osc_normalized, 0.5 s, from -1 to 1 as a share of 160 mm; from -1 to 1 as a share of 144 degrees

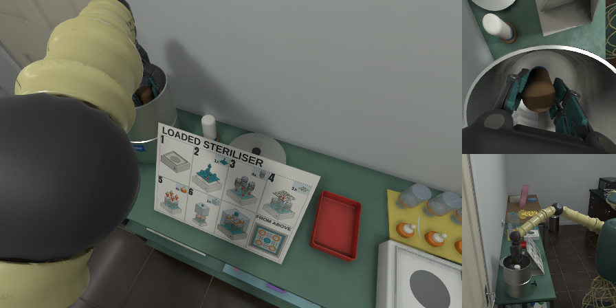R 871 137 237, 0 -1 -100, -91 42 0, 46. Camera 537 -348 715, 49 28 -83, 49 -87 0

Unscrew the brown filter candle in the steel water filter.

[-0.001, 0.001, 0.008, 0.003, 0.002, 0.399, 0.35]
